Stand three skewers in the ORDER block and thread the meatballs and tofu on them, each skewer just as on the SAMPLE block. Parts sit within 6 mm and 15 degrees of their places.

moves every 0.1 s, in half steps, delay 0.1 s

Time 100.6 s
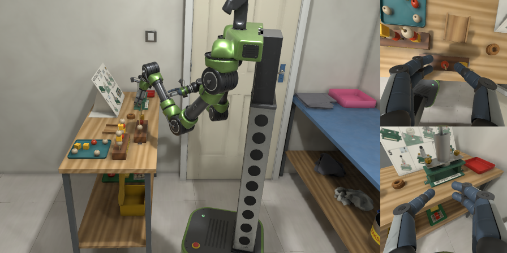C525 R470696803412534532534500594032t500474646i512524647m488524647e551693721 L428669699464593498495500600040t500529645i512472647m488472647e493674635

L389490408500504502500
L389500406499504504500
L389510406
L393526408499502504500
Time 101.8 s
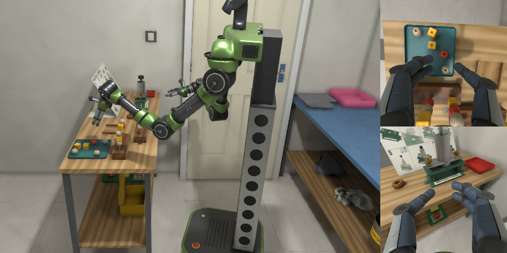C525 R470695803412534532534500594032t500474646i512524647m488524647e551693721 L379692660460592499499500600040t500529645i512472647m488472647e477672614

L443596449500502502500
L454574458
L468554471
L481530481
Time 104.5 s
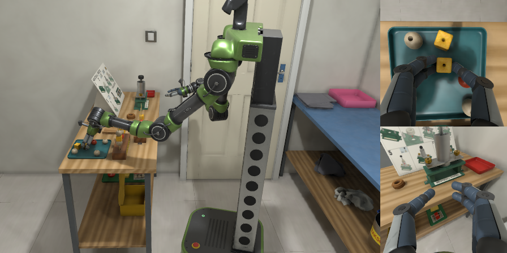C525 R470695803412534532534500594032t500474646i512524647m488524647e551693721 L368719651459591502503500600026t500523645i512479647m488480647e474670610

Lt500499500i500501500m500502499
Lt500497499i500501499m500502499
hold
Lt500496499i500503499m500503499
hold
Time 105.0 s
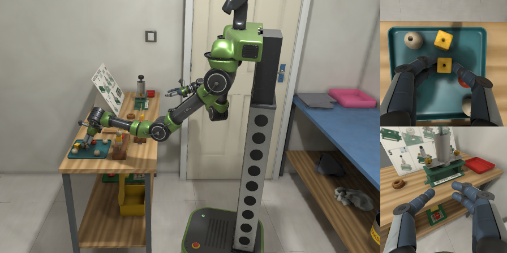C525 R470695803412534532534500594032t500474646i512524647m488524647e551693721 L368719651459591502503500600024t500522645i512480646m488482647e474670610

hold
L502480498
L504458501
L515428506500498500500
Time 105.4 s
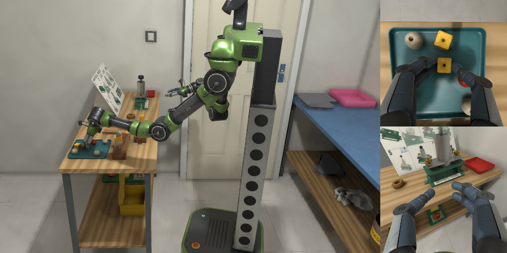C525 R470695803412534532534500594032t500474646i512524647m488524647e551693721 L368717651459591502503500600023t500521645i512481646m488482647e474670610

L532406517
L554394529
L572392542500496500500
L586394548
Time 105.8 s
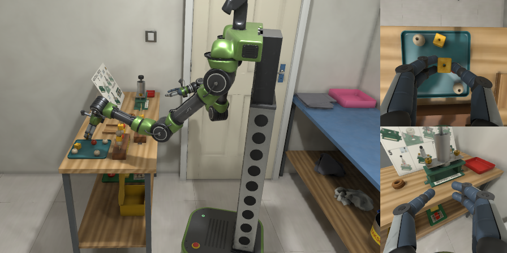C525 R470695803412534532534500594032t500474646i512524647m488524647e551693721 L375700656459591501502500600022t500521645i512481646m488482647e477673611

L591394551500496500500
L591394551500496500500
L593396553500496500500
L597402556500494498500
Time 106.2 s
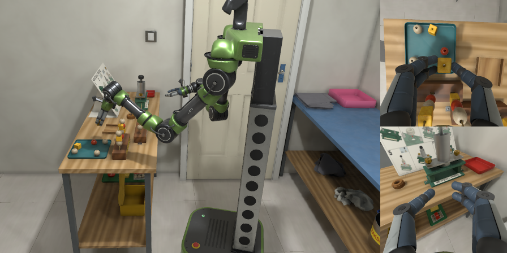C525 R470695803412534532534500594032t500474646i512524647m488524647e551693721 L390683664458591500500499600022t500521645i512481646m488482647e482675616

L602412559
L610430562500494500500
L615452565500494500500
L615480565
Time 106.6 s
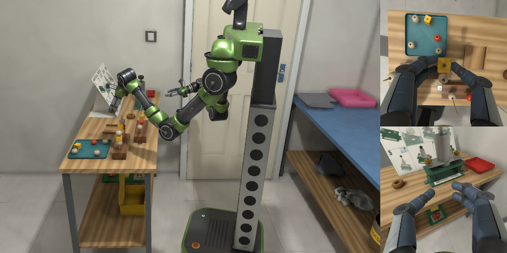C525 R470696803412534532534500594032t500474646i512524647m488524647e551693721 L407671675458591499497500600022t500521645i512481646m488482647e487676623

L608500560500496498500
L586510548500496500500
L561512534
L535508520
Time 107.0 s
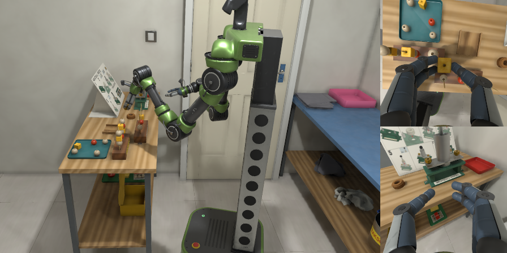C525 R470695803412534532534500594032t500474646i512524647m488524647e551693721 L422672683458591498495500600022t500521645i512481646m488482647e495680626

hold
L506502501500500498500
hold
hold
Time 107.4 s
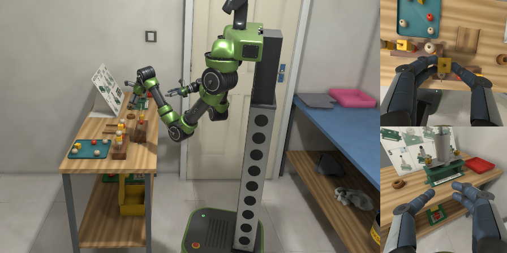C525 R470695803412534532534500594032t500474646i512524647m488524647e551693721 L424672685459591498494500600022t500521645i512481646m488482647e496680627

hold
hold
L519498497
L536498500
L557498499
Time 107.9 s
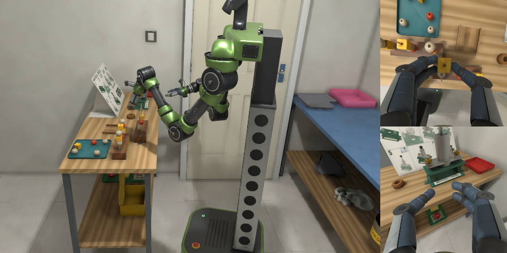C525 R470696803412534532534500594032t500474646i512524647m488524647e551693721 L426672685459591498494500600022t500521645i512481646m488482647e497681626

L569500501
L559510499
L540520500
L521526497
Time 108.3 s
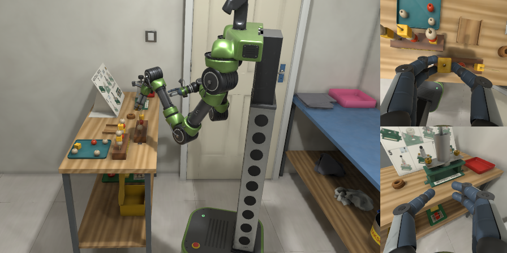C525 R470695803412534532534500594032t500474646i512524647m488524647e551693721 L435674685459591498494500600022t500521645i512481646m488482647e503684625

L511528498
L505532497
L502536498
L504546499
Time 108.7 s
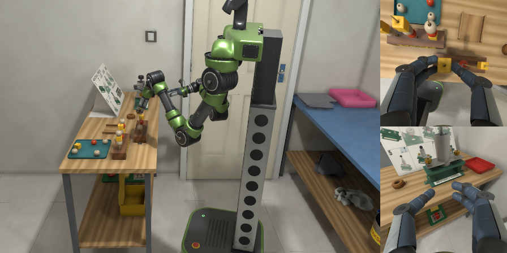C525 R470695803412534532534500594032t500474646i512524647m488524647e551693721 L436679685459591498494500600022t500521645i512481646m488482647e506686623

L504556499
L505566497
L505570497
L505562497
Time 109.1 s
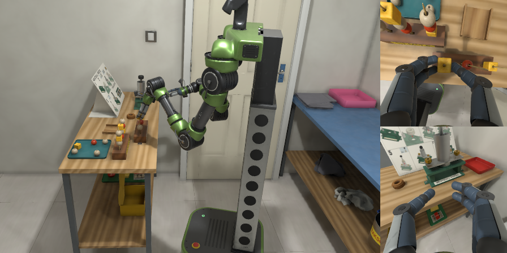C525 R470695803412534532534500594032t500474646i512524647m488524647e551693721 L437689685459591498494500600022t500521645i512481646m488482647e510688619

L505550497
L504530499
L502514498
hold
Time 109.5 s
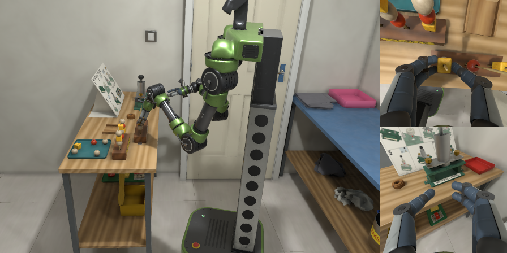C525 R470695803412534532534500594032t500474646i512524647m488524647e551693721 L437696685459591498494500600022t500521645i512481646m488482647e513690616

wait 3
Lt500499500i500501500m500501500
Lt500499500i500501500m500501500
Lt500502500i500498500m500498500
Lt500503500i500497500m500497500
Lt500504500i500496500m500496500
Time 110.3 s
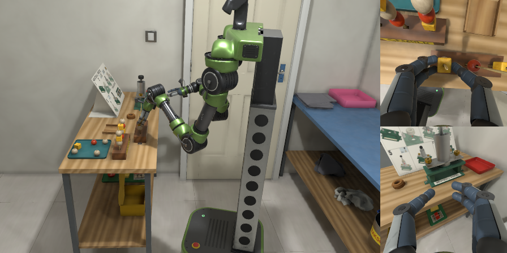C525 R470695803412534532534500594032t500474646i512524647m488524647e551693721 L437696685459591498494500600025t500522645i512480647m488481647e513690616

Lt500507500i500493500m500491500
Lt500505500
Li500495500
hold
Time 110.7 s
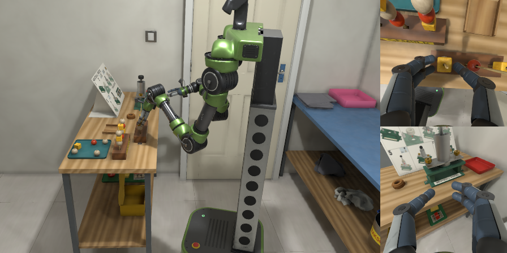C525 R470695803412534532534500594032t500474646i512524647m488524647e551693721 L437696685459591498494500600037t500528646i512475647m488474647e513690616

hold
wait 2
L502480498
L500456498
L499424496
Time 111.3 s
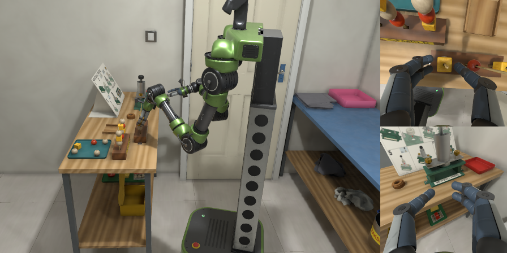C525 R470695803412534532534500594032t500474646i512524647m488524647e551693721 L437695685459591498494500600040t500529646i512472647m488472647e512690617

L491400493500502502500
L471394479499504504500
L445400463497510504500
L416428442495514505500
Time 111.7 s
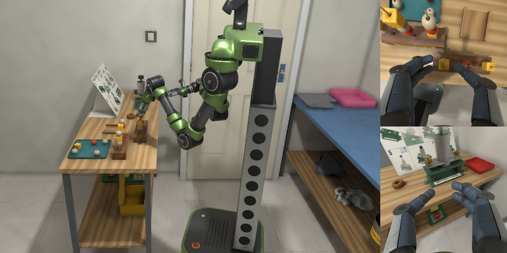C525 R470696803412534532534500594032t500474646i512524647m488524647e551693721 L435680684458591498496500600040t500529646i512472647m488472647e504685622

L393456431495518507500
L383480423494518509500
L377492420496520510500
L377500420496520510500
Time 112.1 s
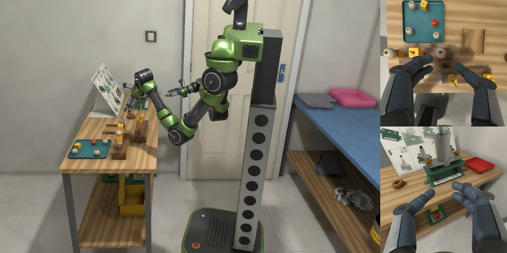C525 R470696803412534532534500594032t500474646i512524647m488524647e551693721 L420673675455589500504502600040t500529646i512472647m488472647e495682621

L377506420496520510500
L379518420496520510500
L383532421496520510500
L388552426496520510500
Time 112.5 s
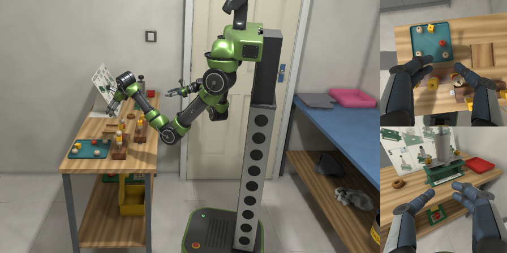C525 R470695803412534532534500594032t500474646i512524647m488524647e551693721 L399674662451587503515505599040t500529646i512472647m488472647e485678615

L394568429496518510500
L403582434496518510500
L408594439499516508500
L414600442499514508500
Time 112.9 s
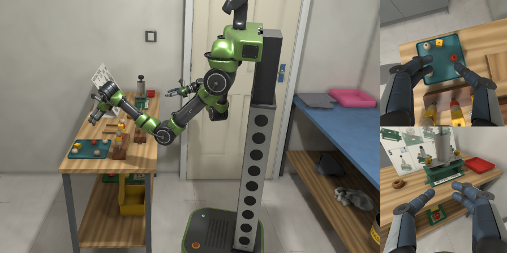C525 R470695803412534532534500594032t500474646i512524647m488524647e551693721 L379686650447584507527509596040t500529646i512472647m488472647e478674607

L416602444499514508500
L422598445499514508500
L429590450499512508500
L445570461499510506500
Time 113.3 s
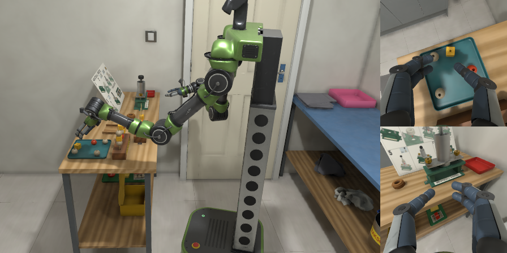C525 R470695803412534532534500594032t500474646i512524647m488524647e551693721 L366700642445583510533510594040t500529646i512472647m488472647e474672604

L460550471499508504500
L478528482
L491512491500502502500
hold
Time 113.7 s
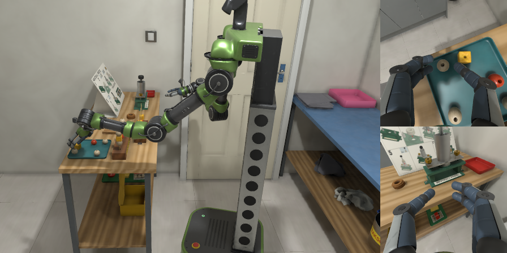C525 R470695803412534532534500594032t500474646i512524647m488524647e551693721 L358710637443581513538512592040t500529646i512472647m488472647e468667601

hold
hold
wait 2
L500508500
L500520500
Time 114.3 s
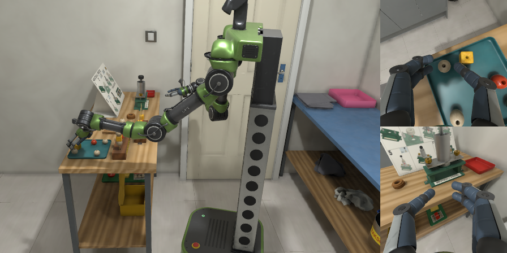C525 R470695803412534532534500594032t500474646i512524647m488524647e551693721 L357711636443581513538512592040t500529646i512472647m488472647e468667601

L500530500
L502536500
L502532500
L502528498
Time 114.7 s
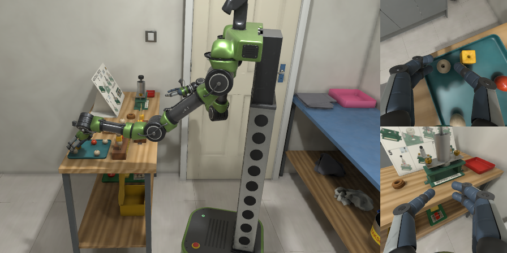C525 R470695803412534532534500594032t500474646i512524647m488524647e551693721 L357715637443581513538512592040t500529646i512472647m488472647e468666602

L502518498
hold
hold
hold
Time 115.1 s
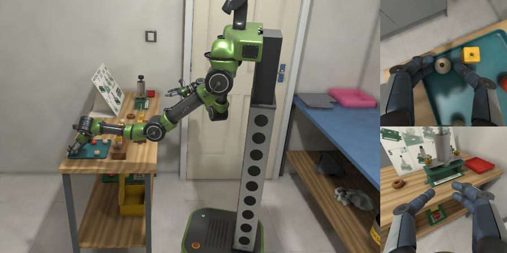C525 R470695803412534532534500594032t500474646i512524647m488524647e551693721 L357719637443581513538512592040t500529646i512472647m488472647e468666602

L502498498
hold
Lt500495500i500505500m500506500
hold
Lt500495500i500505500m500506500
Lt500495500i500505500m500506500
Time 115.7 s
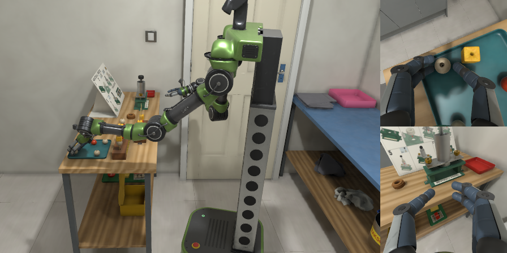C525 R470695803412534532534500594032t500474646i512524647m488524647e551693721 L357719637443581513538512592033t500526646i512475647m488475647e468666602

Lt500495500i500505500m500506500
Lt500495500i500505500m500506500
Lt500500499i500505500m500501499
Lt500498500i500501500m500503499
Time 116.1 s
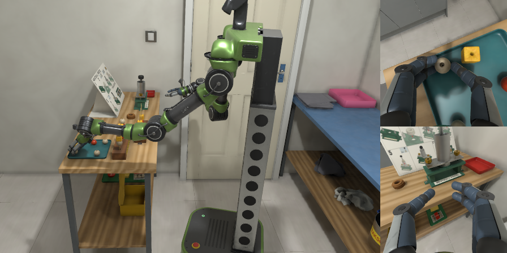C525 R470695803412534532534500594032t500474646i512524647m488524647e551693721 L357719637443581513538512592024t500522646i512480647m488480648e468666602

Lt500496498i500502499m500504498
Lt500495499i500501499m500504499
hold
hold
